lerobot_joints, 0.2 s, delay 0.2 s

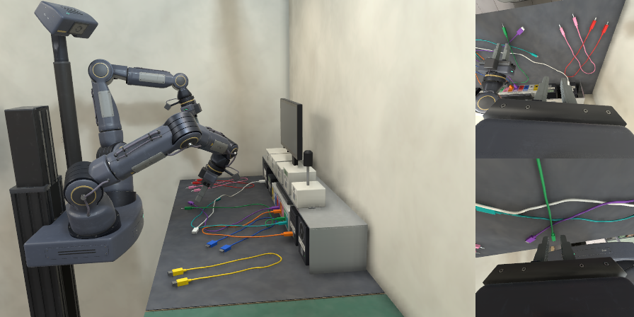R joints -12 67 35 74 -25 82 -117, 394 86 51, -50 8 -86, -16 -99 0, 23. L joints 52 -10 41 102 -6 65 -24, 398 311 274, 30 -7 -95, 20 98 0, 24. Torso joints 455. Base. Camera 447 -1372 521, 7 97 -22, 100 -8 -4
{"right_j1.pos": -11.5, "right_j2.pos": 66.7, "right_j3.pos": 35.2, "right_j4.pos": 73.7, "right_j5.pos": -25.2, "right_j6.pos": 81.9, "right_j7.pos": -116.5, "right_grip.pos": 21, "left_j1.pos": 52.5, "left_j2.pos": -9.9, "left_j3.pos": 41.3, "left_j4.pos": 102.3, "left_j5.pos": -5.9, "left_j6.pos": 64.7, "left_j7.pos": -23.7, "left_grip.pos": 22, "t1.pos": 454.9, "forward.pos": 0.0, "left.pos": 0.0, "turn_left.pos": 0.0}

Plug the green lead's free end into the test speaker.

{"right_j1.pos": -11.7, "right_j2.pos": 67.2, "right_j3.pos": 34.7, "right_j4.pos": 79.7, "right_j5.pos": -25.8, "right_j6.pos": 75.8, "right_j7.pos": -114.2, "right_grip.pos": 21, "left_j1.pos": 52.5, "left_j2.pos": -9.9, "left_j3.pos": 41.3, "left_j4.pos": 102.3, "left_j5.pos": -5.9, "left_j6.pos": 64.8, "left_j7.pos": -23.7, "left_grip.pos": 22, "t1.pos": 454.9, "forward.pos": -0.1, "left.pos": 0.0, "turn_left.pos": 0.0}
